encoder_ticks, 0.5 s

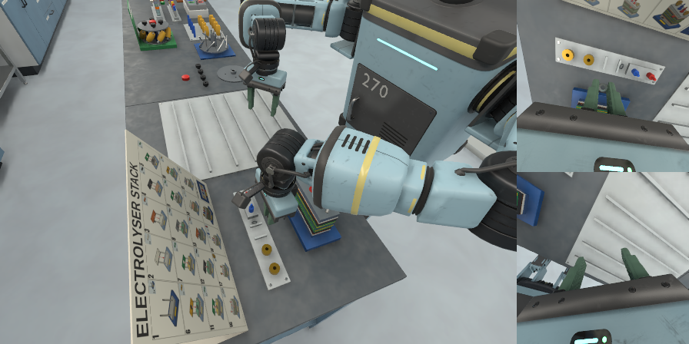R joints 99 49 -81 123 90 -96 37, 381 -198 184, 1 1 -100, 60 -80 0, 65. L joints 108 22 -106 82 96 -77 52, 525 107 116, 1 0 -100, -13 -99 0, 15. Torso joints 494. Base. Camera 713 333 619, -35 -54 -76, -88 48 6
3170,2607,1130,3446,3075,958,2466,65,3276,2297,847,2985,3139,1175,2637,15,494,0,0,2048

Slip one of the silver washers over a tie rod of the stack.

3168,2606,1129,3444,3074,958,2465,65,3351,2456,867,3298,3143,1133,2785,12,495,0,0,2048
